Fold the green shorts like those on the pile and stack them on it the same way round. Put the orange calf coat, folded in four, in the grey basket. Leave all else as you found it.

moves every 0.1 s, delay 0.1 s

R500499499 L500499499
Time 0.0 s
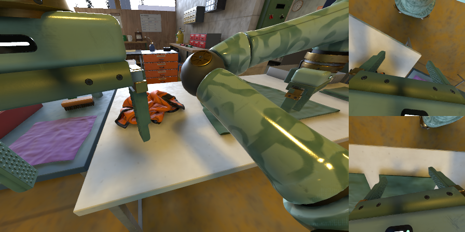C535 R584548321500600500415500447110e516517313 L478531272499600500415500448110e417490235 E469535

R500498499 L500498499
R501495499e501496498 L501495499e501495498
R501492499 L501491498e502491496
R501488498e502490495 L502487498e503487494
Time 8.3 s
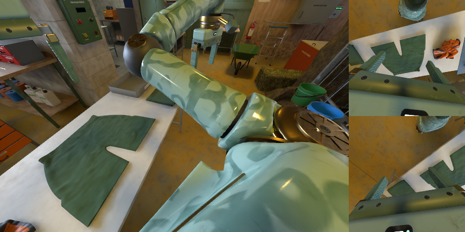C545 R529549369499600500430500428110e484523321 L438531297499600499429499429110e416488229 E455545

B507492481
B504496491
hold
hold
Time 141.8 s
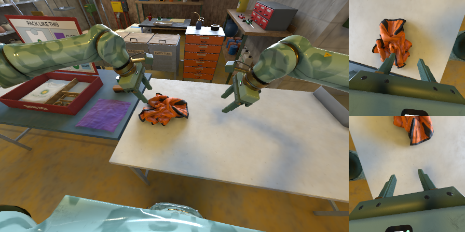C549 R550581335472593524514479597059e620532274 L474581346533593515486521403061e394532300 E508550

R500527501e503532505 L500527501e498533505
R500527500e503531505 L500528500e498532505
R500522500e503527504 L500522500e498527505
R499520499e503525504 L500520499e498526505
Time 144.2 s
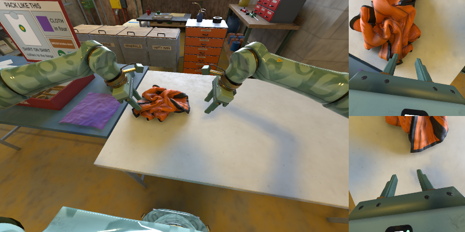C550 R533589340471595513514491599053e602541286 L462590342528595514517510402047e388543293 E508550

R479511521497501501500 L486514508496487500500
R479511521496500501500 L486514508496488500497
R478510521496500500500 L485513508496488500500
R480510520497500500497 L486512507496488501500
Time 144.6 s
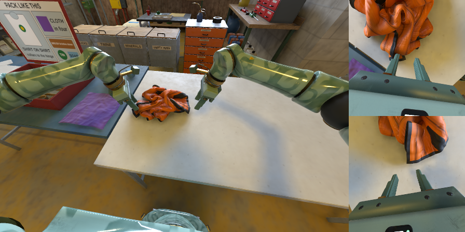C550 R524594349470595507514497599049e588542293 L456597346525596513534504406040e387545292 E508550

R483508516498500501500 L489510506497490501500
R489506511499500501500 L493508504498493500500
R495502505 L497504502499497500500
R498500501
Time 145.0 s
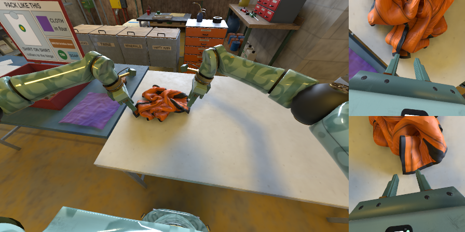C550 R517597355469595504515501599046e579543295 L452601348523597512546500411040e387546292 E508550

hold
hold
hold
R501500500 L499499499500500500497
R501502500500500498500 L499501499499499501500
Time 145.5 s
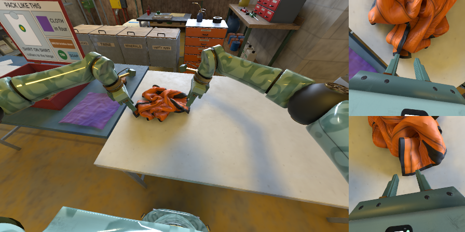C550 R517597355469595504515500599046e579543295 L452601349523597512546500411040e388546292 E508550

R500504501499500497500 L498504499498498503500
R499507502499500495500 L497508498498498505500
R500510502499500493497 L496510498497498506495
R501512501499500492500 L497510498496497507500
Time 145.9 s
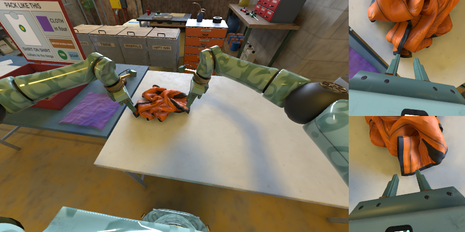C550 R517599356473596503515501599046e576543296 L451602348519598510548500412037e389546293 E508550

R501512501499500493500 L497510498496496507500
R501511501500500494500 L499510498497497506500
R500511500500500496500 L499510499498498504500
R499511500 L500509500
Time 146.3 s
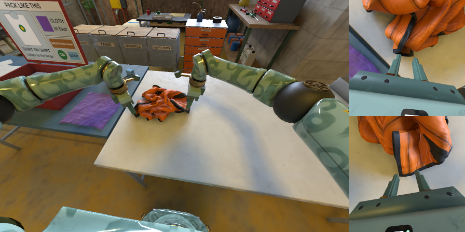C550 R517604356483598502514500599043e570543297 L450607348509599505552500415032e392547296 E508550

R499512500500500499500 L501509500
R499511500 L503508501
R499510499 L503508501
R499509499 L503506501
